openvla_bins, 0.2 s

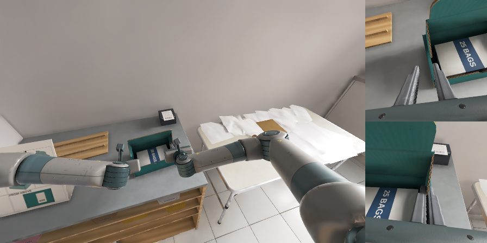R -61 128 812, -29 -18 94, 95 -14 26, 2. L -267 204 706, -22 13 97, 96 -16 24, 30. Base. Camera 718, 0 -78 -63

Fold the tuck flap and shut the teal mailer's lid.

128 128 128 128 128 128 0 114 123 120 114 143 151 59 128 128 128
